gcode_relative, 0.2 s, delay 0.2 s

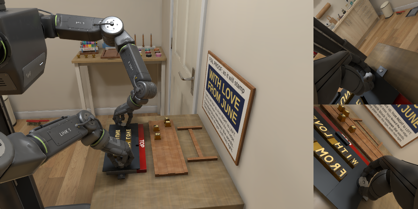R 402 -191 33, 2 1 -100, 99 14 2, 18, tips 9 25 103, 20 55 105, 4 55 104, -9 36 47, -18 35 43. L 406 49 34, -3 1 -100, 95 -31 -3, 19, tips 11 -24 104, 20 -55 104, 5 -56 105, -8 -36 47, -18 -35 43. Base. Camera 462 -766 555, 9 88 -47, 99 -11 0

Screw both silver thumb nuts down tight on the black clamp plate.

T1 G91 G1 X0.0 Y0.0 Z0.0 A0.0 B0.0 C0.0 S3.3
T1 M100 (thumb) -1.2 -6.2 3.1
T1 M100 (index) 0.4 3.3 1.1
T1 M100 (middle) 0.7 2.2 0.9
T2 G91 G1 X0.4 Y-0.4 Z0.0 A-0.2 B0.0 C-0.1 S3.2
